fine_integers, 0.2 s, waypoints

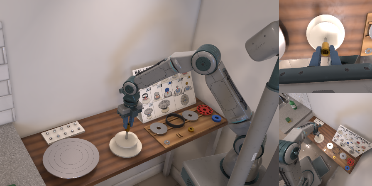R 436 380 141, 1 1 -100, 27 -96 0, 21. Base. Camera -618 807 1060, 77 -34 -54, -34 -93 10
43605,38026,14145,-31083,-4242,-146,2090,0,0,0

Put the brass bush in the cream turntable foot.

43759,37924,13876,-31089,-4241,-126,1492,0,0,1
